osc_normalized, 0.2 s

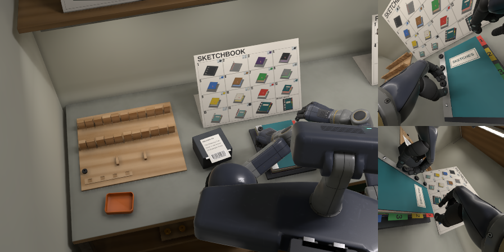R 659 27 97, 38 41 -83, 4 89 45, 9, tips 15 30 124, 15 64 126, 6 44 74, -10 40 66, -21 39 60. L 528 130 62, 0 0 -100, -75 -66 0, 23, tips 14 -28 125, 24 -65 125, 7 -66 126, -10 -40 66, -21 -39 60. Base. Camera -494 141 1422, 61 18 -77, 23 -97 -4

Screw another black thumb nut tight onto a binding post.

[0.000, 0.000, 0.000, 0.000, 0.000, 0.000, 0.81, 0.000, 0.000, 0.000, 0.000, 0.000, 0.000, 0.000, 0.000, 0.000, 0.000, 0.000, 0.000, 0.000, 0.000, 0.000, 0.001, -0.002, 0.002, 0.000, 0.002, -0.055, 0.76, 0.005, -0.035, 0.000, 0.000, 0.028, 0.001, 0.000, 0.033, 0.001, 0.000, 0.000, 0.000, 0.000, 0.000, 0.000, 0.000, 0.000, 0.000]
